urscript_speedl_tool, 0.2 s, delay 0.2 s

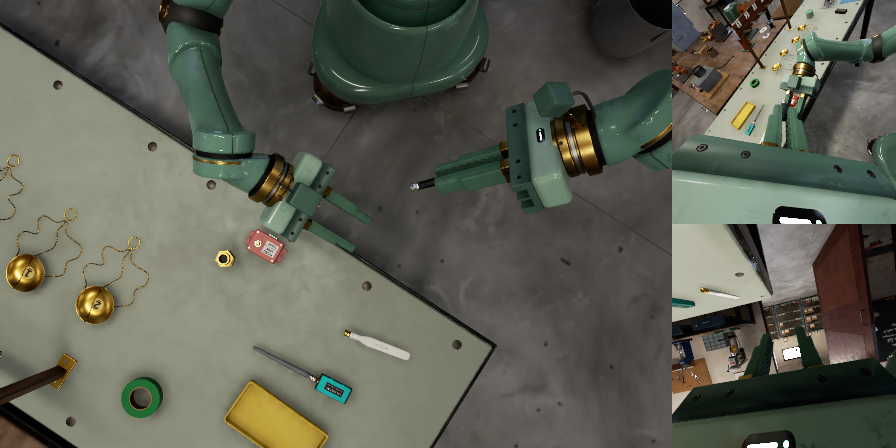R 32 820 39, 80 37 -46, 50 -1 87, 33. L 128 640 88, -85 50 -19, 13 54 83, 7. Camera 942, 1 100 6, 100 -1 0

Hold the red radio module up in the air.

speedl(in_tool([0.029, -0.037, -0.032, 0.62, 0.14, 0.31]), a=5) # right
rq_move(159) # right
speedl(in_tool([0.004, -0.001, 0.002, -0.01, -0.03, -2.08]), a=5) # left
rq_move(255) # left
